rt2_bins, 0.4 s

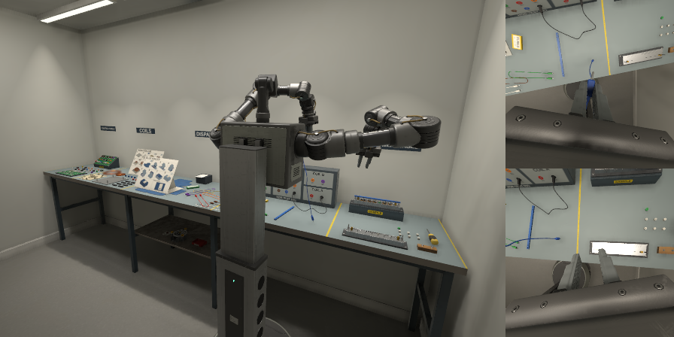R 435 -395 410, 38 20 -91, 34 -94 -6, 30. L 489 -76 539, 10 -9 -99, -32 -95 6, 11. Base. Camera -941 -561 659, 83 51 -21, 53 -85 1

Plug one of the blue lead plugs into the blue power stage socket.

0 128 128 128 128 128 128 186 129 140 105 132 139 131 255 128 128 128
